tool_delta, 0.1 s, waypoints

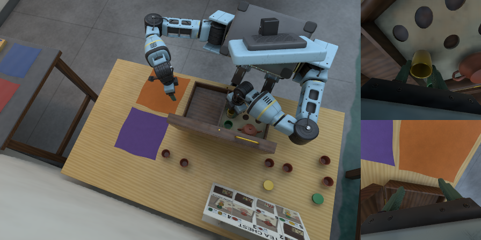R -163 1086 583, 9 100 1, -10 0 100, 87. L 146 1169 479, -19 97 -11, 48 0 -88, 47. Base. Camera 1222, -11 93 35, 99 11 0

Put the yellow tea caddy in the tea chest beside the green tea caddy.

R499500500 L501500504500500500495 B500500500
